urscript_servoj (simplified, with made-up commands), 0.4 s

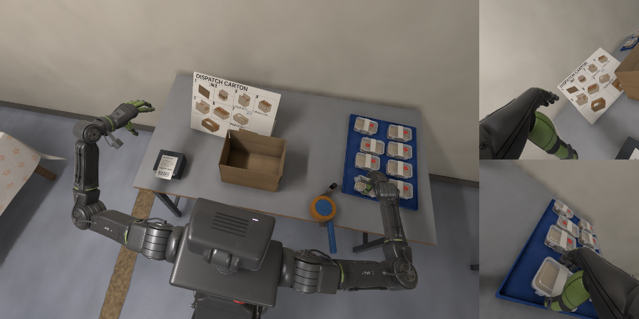R joints 24 75 -31 86 61 -49 26, 490 -534 846, 0 -1 -100, 97 -26 0, 70, tips 16 5 125, 21 90 126, 4 90 125, -13 90 121, -27 84 111. L joints 17 71 22 100 94 -72 -17, 467 442 1123, 37 -18 -91, -83 38 -41, 96, tips 15 13 123, 21 -105 124, 4 -106 125, -13 -107 122, -28 -104 102. Torso joints 400. Base. Camera -28 -45 1977, 42 9 -90, 19 -98 0
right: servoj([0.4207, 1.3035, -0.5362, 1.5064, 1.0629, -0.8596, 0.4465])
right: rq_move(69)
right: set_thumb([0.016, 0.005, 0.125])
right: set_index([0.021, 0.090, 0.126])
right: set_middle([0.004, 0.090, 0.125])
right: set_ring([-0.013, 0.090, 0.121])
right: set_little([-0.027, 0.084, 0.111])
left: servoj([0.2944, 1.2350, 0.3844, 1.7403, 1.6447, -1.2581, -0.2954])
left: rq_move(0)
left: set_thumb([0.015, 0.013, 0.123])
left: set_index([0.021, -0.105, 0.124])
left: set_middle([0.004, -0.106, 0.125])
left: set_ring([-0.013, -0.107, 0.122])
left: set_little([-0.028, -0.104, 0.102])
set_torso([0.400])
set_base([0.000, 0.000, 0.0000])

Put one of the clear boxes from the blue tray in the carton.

right: servoj([0.4682, 1.3422, -0.5086, 1.5484, 1.1038, -0.9408, 0.4386])
right: rq_move(109)
right: set_thumb([0.016, 0.026, 0.123])
right: set_index([0.021, 0.079, 0.126])
right: set_middle([0.004, 0.084, 0.125])
right: set_ring([-0.013, 0.086, 0.121])
right: set_little([-0.028, 0.087, 0.109])
left: servoj([0.2945, 1.2364, 0.3837, 1.7404, 1.6446, -1.2589, -0.2950])
left: set_thumb([0.015, 0.012, 0.123])
set_base([0.000, 0.000, -0.0001])
